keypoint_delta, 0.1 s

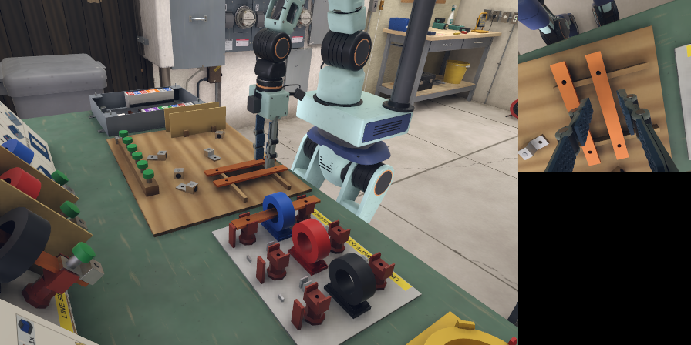R 36 414 839, 0 100 0, 51 0 -86, 42. Base. Camera 491, 3 48 87, 100 -5 0

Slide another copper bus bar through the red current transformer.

R500502500 B500500500
